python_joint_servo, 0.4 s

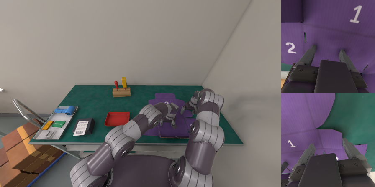R joints 28 56 12 65 3 48 -30, 516 -420 39, 0 4 -100, 0 -100 -4, 94. L joints -49 64 10 54 0 51 48, 415 -217 15, 0 0 -100, -1 -100 0, 80. Torso joints 661. Base. Head 1 44. Camera 22 0 761, 72 1 -70, 1 -100 0
right.servo_j([0.485, 0.976, 0.210, 1.128, 0.050, 0.846, -0.521])
right.gripper.move(0.094)
left.servo_j([-0.852, 1.125, 0.177, 0.947, -0.001, 0.890, 0.839])
left.gripper.move(0.080)
torso.move(0.661)
base.move(0.000, 0.000, 0.000)
head.move(0.010, 0.771)

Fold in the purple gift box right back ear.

right.servo_j([0.493, 1.039, 0.212, 1.086, 0.055, 0.824, -0.535])
left.servo_j([-0.851, 1.144, 0.183, 0.941, 0.006, 0.870, 0.833])
base.move(0.000, 0.000, -0.001)
